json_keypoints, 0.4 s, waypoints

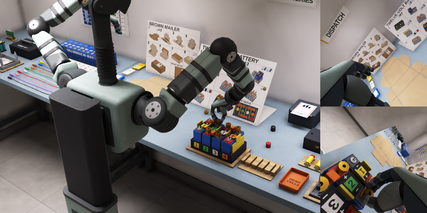R 460 -197 126, 0 0 -100, 3 100 0, 13, tips 13 27 104, 20 51 105, 5 54 105, -9 34 51. L 434 359 401, 0 0 -100, -100 0 0, 81, tips 13 10 103, 18 -89 104, 3 -89 105, -11 -90 102. Base. Camera -854 -1016 1087, 66 57 -50, 63 -78 -6
{"right": {"points": [460.7, -197.6, 246.3, 459.6, -213.5, 126.3, 460.7, -180.8, 126.4], "thumb": [12.7, 26.9, 103.8], "index": [20.1, 50.5, 104.9], "middle": [5.4, 53.9, 104.7], "ring": [-8.6, 34.2, 50.5]}, "left": {"points": [434.6, 359.4, 520.6, 384.1, 359.3, 400.7, 484.7, 359.3, 400.5], "thumb": [12.6, 10.3, 103.3], "index": [17.7, -89.0, 104.3], "middle": [3.4, -89.5, 105.3], "ring": [-10.5, -90.1, 102.1]}, "base": [0.0, 0.0, 0.000]}

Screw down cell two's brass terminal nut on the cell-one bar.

{"right": {"points": [460.6, -196.5, 246.8, 452.6, -201.8, 126.8, 469.0, -190.4, 126.9], "thumb": [14.8, 42.5, 98.2], "index": [18.9, 43.0, 102.0], "middle": [5.2, 44.5, 101.2], "ring": [-8.6, 35.7, 47.2]}, "left": {"points": [434.6, 359.6, 520.6, 384.0, 359.4, 400.7, 484.6, 359.4, 400.4]}}
